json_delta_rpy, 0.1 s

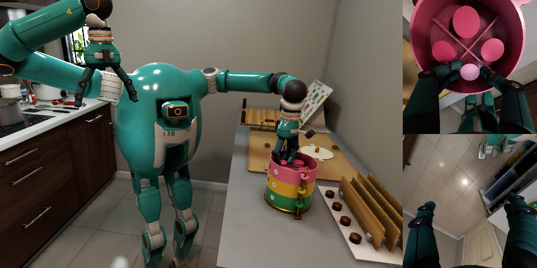R 288 -301 357, 0 0 -100, 0 100 0, 126, tips 0 -75 146, 12 74 147, -12 74 147. L 529 191 143, 0 0 -100, 12 -99 0, 34, tips 0 28 145, 12 -22 147, -12 -26 146. Base. Camera 989 -461 519, -77 53 -36, 56 83 3

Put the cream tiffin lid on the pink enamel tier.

{"left": {"position": {"x": 0.0, "y": 0.0, "z": 7.0}}}
